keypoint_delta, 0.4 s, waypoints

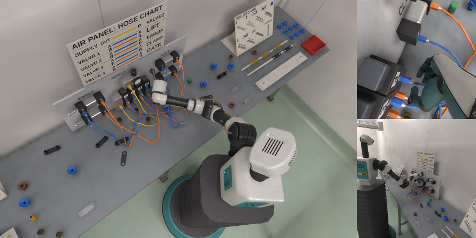R -29 1342 809, -61 79 4, 68 50 54, 11, tips 18 28 107, 18 66 108, 6 43 74, -10 40 66, -22 40 58. Base. Camera 2301, 10 90 43, 99 -11 0

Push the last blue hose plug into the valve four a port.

R529471481508507502502501499t500500500i499500500m500500500r500500499l501499501 B500500500
